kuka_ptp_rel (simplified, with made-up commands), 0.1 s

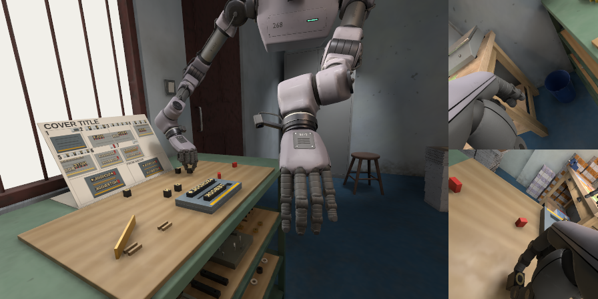R joints -32 46 96 86 -50 -85, 216 -416 45, 0 0 -100, 42 91 0, 6, tips 14 31 124, 22 60 125, 5 43 71, -11 40 63, -27 38 57. L joints 35 -18 41 152 42 -159, 622 -38 105, 0 0 -100, -100 0 0, 96, tips 15 12 123, 26 -105 124, 5 -106 125, -16 -106 122, -40 -102 103. Torso joints 678. Base. Camera 990 -59 292, -95 -25 -21, -24 97 -5

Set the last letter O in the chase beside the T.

R: PTP_REL {A1 -1.81, A2 2.53, A3 2.95, A4 0.57, A5 1.75, A6 2.50}
R: GRIP(0.0)
R: SET_ring({ring_x 0.0, ring_y 0.0, ring_z -1.6})
R: SET_little({little_x 0.0, little_y 0.0, little_z -1.2})
L: PTP_REL {A1 -0.02, A2 0.03, A3 0.07, A4 0.04, A5 0.03, A6 -0.06}
